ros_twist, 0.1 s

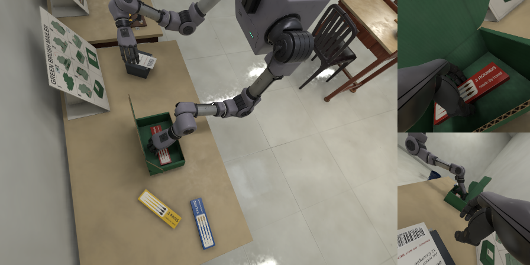R 536 -125 931, -2 34 -94, -3 94 34, 34, tips 15 22 124, 23 71 125, 5 72 125, -13 72 121, -33 72 109. L 508 284 799, 1 0 -100, -100 -2 -1, 60, tips 15 -9 124, 24 -84 125, 5 -84 125, -14 -83 122, -35 -81 110. Base. Camera 574 608 1718, -26 -33 -91, -94 30 17

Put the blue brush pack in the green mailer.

right_twist: {linear: {x: 0.000, y: 0.000, z: 0.000}, angular: {x: 0.00, y: 0.00, z: 0.00}}
right_gripper: {position: 0.034}
right_thumb: {thumb_x: 0.000, thumb_y: 0.000, thumb_z: 0.000}
right_index: {index_x: 0.000, index_y: 0.000, index_z: 0.000}
right_middle: {middle_x: 0.000, middle_y: 0.000, middle_z: 0.000}
right_ring: {ring_x: 0.000, ring_y: 0.000, ring_z: 0.000}
right_little: {little_x: 0.000, little_y: 0.000, little_z: 0.000}
left_twist: {linear: {x: -0.001, y: -0.001, z: 0.029}, angular: {x: 0.00, y: 0.00, z: 0.00}}
left_gripper: {position: 0.061}
left_thumb: {thumb_x: 0.000, thumb_y: 0.000, thumb_z: 0.000}
left_index: {index_x: 0.000, index_y: 0.000, index_z: 0.000}
left_middle: {middle_x: 0.000, middle_y: 0.000, middle_z: 0.000}
left_ring: {ring_x: 0.000, ring_y: 0.000, ring_z: 0.000}
left_little: {little_x: -0.008, little_y: -0.019, little_z: 0.000}
cmd_vel: {linear: {x: 0.000, y: 0.000}, angular: {z: 0.00}}
